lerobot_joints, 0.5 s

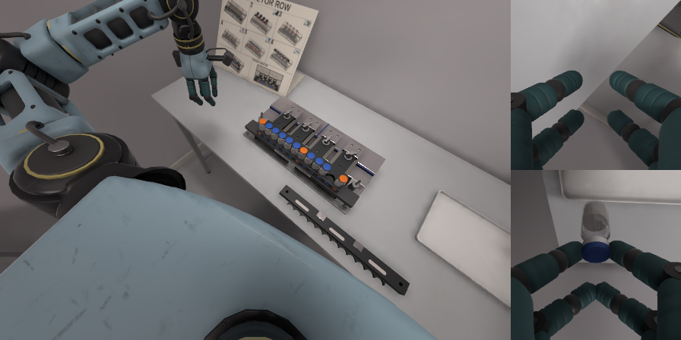R joints 110 88 -113 80 -89 59 91, 511 -595 153, 47 -7 -88, 15 99 0, 15, tips 19 -15 130, 19 16 131, -19 5 127, -19 -6 127. L joints 75 86 -64 119 -86 100 -120, 387 367 195, 0 0 -100, -89 -46 0, 20, tips 19 18 131, 19 -18 131, -19 -18 131, -19 18 131. Torso joints 691. Base. Camera 106 31 550, 38 23 -90, 52 -86 0
{"right_j1.pos": 109.8, "right_j2.pos": 87.6, "right_j3.pos": -112.7, "right_j4.pos": 79.8, "right_j5.pos": -89.1, "right_j6.pos": 59.1, "right_j7.pos": 90.8, "right_grip.pos": 14, "right_thumb_x.pos": 18.5, "right_thumb_y.pos": -15.5, "right_thumb_z.pos": 130.1, "right_index_x.pos": 18.6, "right_index_y.pos": 15.9, "right_index_z.pos": 130.9, "right_middle_x.pos": -18.6, "right_middle_y.pos": 5.4, "right_middle_z.pos": 127.2, "right_ring_x.pos": -18.6, "right_ring_y.pos": -6.2, "right_ring_z.pos": 127.0, "left_j1.pos": 75.1, "left_j2.pos": 85.6, "left_j3.pos": -63.9, "left_j4.pos": 118.5, "left_j5.pos": -85.7, "left_j6.pos": 100.2, "left_j7.pos": -119.7, "left_grip.pos": 18, "left_thumb_x.pos": 18.5, "left_thumb_y.pos": 18.0, "left_thumb_z.pos": 131.3, "left_index_x.pos": 18.6, "left_index_y.pos": -18.1, "left_index_z.pos": 130.8, "left_middle_x.pos": -18.6, "left_middle_y.pos": -17.8, "left_middle_z.pos": 131.0, "left_ring_x.pos": -18.6, "left_ring_y.pos": 17.9, "left_ring_z.pos": 130.9, "t1.pos": 691.0, "forward.pos": 0.0, "left.pos": 0.0, "turn_left.pos": 0.0}

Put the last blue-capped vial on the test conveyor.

{"right_j1.pos": 110.8, "right_j2.pos": 94.6, "right_j3.pos": -104.3, "right_j4.pos": 109.0, "right_j5.pos": -88.4, "right_j6.pos": 68.6, "right_j7.pos": 87.8, "right_grip.pos": 0, "right_thumb_x.pos": 18.5, "right_thumb_y.pos": -2.4, "right_thumb_z.pos": 125.3, "right_index_x.pos": 18.6, "right_index_y.pos": -4.5, "right_index_z.pos": 122.2, "right_middle_x.pos": -18.6, "right_middle_y.pos": -4.4, "right_middle_z.pos": 122.0, "right_ring_x.pos": -18.6, "right_ring_y.pos": 2.8, "right_ring_z.pos": 122.8, "left_j1.pos": 75.1, "left_j2.pos": 85.6, "left_j3.pos": -63.9, "left_j4.pos": 118.5, "left_j5.pos": -85.7, "left_j6.pos": 100.2, "left_j7.pos": -119.7, "left_grip.pos": 18, "left_thumb_x.pos": 18.5, "left_thumb_y.pos": 17.9, "left_thumb_z.pos": 131.3, "left_index_x.pos": 18.6, "left_index_y.pos": -17.6, "left_index_z.pos": 131.6, "left_middle_x.pos": -18.6, "left_middle_y.pos": -17.6, "left_middle_z.pos": 131.1, "left_ring_x.pos": -18.6, "left_ring_y.pos": 17.6, "left_ring_z.pos": 131.1, "t1.pos": 691.0, "forward.pos": -0.1, "left.pos": 0.0, "turn_left.pos": 0.0}
